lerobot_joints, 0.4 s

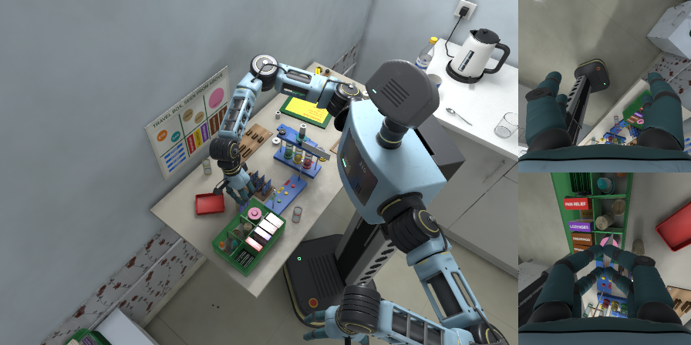R joints 102 37 -107 98 -64 74 -73, 440 -84 178, -20 23 -95, 59 -75 -30, 0, tips 19 -9 131, 19 6 131, -19 7 131, -19 -8 130. L joints 115 96 -87 122 -76 115 10, 323 400 319, 0 -1 -100, 94 -34 0, 112, tips 19 66 131, 19 -66 131, -19 -66 131, -19 66 131. Torso joints 820. Base. Camera 546 508 1190, -15 -55 -82, -97 24 1
{"right_j1.pos": 102.1, "right_j2.pos": 36.5, "right_j3.pos": -107.4, "right_j4.pos": 97.9, "right_j5.pos": -64.4, "right_j6.pos": 73.7, "right_j7.pos": -73.3, "right_grip.pos": 0, "right_thumb_x.pos": 18.5, "right_thumb_y.pos": -8.8, "right_thumb_z.pos": 130.8, "right_index_x.pos": 18.6, "right_index_y.pos": 6.2, "right_index_z.pos": 130.7, "right_middle_x.pos": -18.6, "right_middle_y.pos": 6.5, "right_middle_z.pos": 130.6, "right_ring_x.pos": -18.6, "right_ring_y.pos": -8.1, "right_ring_z.pos": 130.5, "left_j1.pos": 115.4, "left_j2.pos": 95.8, "left_j3.pos": -86.8, "left_j4.pos": 122.5, "left_j5.pos": -75.6, "left_j6.pos": 115.0, "left_j7.pos": 9.8, "left_grip.pos": 100, "left_thumb_x.pos": 18.6, "left_thumb_y.pos": 66.1, "left_thumb_z.pos": 131.0, "left_index_x.pos": 18.6, "left_index_y.pos": -66.1, "left_index_z.pos": 131.0, "left_middle_x.pos": -18.6, "left_middle_y.pos": -66.1, "left_middle_z.pos": 131.0, "left_ring_x.pos": -18.6, "left_ring_y.pos": 66.1, "left_ring_z.pos": 131.0, "t1.pos": 820.2, "forward.pos": 0.0, "left.pos": 0.0, "turn_left.pos": 0.0}

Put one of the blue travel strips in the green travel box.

{"right_j1.pos": 96.6, "right_j2.pos": 12.4, "right_j3.pos": -102.8, "right_j4.pos": 76.3, "right_j5.pos": -61.2, "right_j6.pos": 72.9, "right_j7.pos": -70.6, "right_grip.pos": 0, "right_thumb_x.pos": 18.5, "right_thumb_y.pos": -4.8, "right_thumb_z.pos": 129.2, "right_index_x.pos": 18.6, "right_index_y.pos": -0.7, "right_index_z.pos": 127.6, "right_middle_x.pos": -18.6, "right_middle_y.pos": -0.3, "right_middle_z.pos": 127.8, "right_ring_x.pos": -18.6, "right_ring_y.pos": -1.1, "right_ring_z.pos": 127.7, "left_j1.pos": 115.4, "left_j2.pos": 95.9, "left_j3.pos": -86.8, "left_j4.pos": 122.5, "left_j5.pos": -75.5, "left_j6.pos": 114.9, "left_j7.pos": 9.8, "left_grip.pos": 100, "left_thumb_x.pos": 18.6, "left_thumb_y.pos": 66.1, "left_thumb_z.pos": 131.0, "left_index_x.pos": 18.6, "left_index_y.pos": -66.1, "left_index_z.pos": 131.0, "left_middle_x.pos": -18.6, "left_middle_y.pos": -66.1, "left_middle_z.pos": 131.0, "left_ring_x.pos": -18.6, "left_ring_y.pos": 66.1, "left_ring_z.pos": 131.0, "t1.pos": 820.4, "forward.pos": 0.1, "left.pos": 0.1, "turn_left.pos": 0.0}
